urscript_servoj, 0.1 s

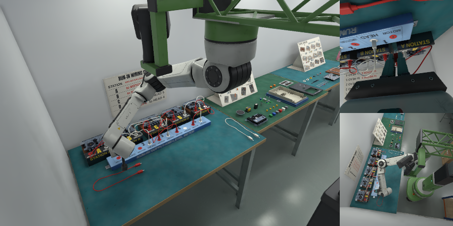R joints -4 74 -123 95 -158 85 -55, 753 295 108, 77 0 -64, 0 100 0, 12. Torso joints 536. Base. Camera -74 448 812, 73 -43 -53, -54 -84 -5
servoj([-0.0758, 1.2950, -2.1434, 1.6659, -2.7606, 1.4892, -0.9582])
rq_move(222)
set_torso([0.536])
set_base([0.000, 0.000, 0.0000])

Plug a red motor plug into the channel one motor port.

servoj([-0.1154, 1.2227, -2.1913, 1.5726, -2.8635, 1.4869, -0.9139])
rq_move(255)
set_base([0.000, 0.000, -0.0002])
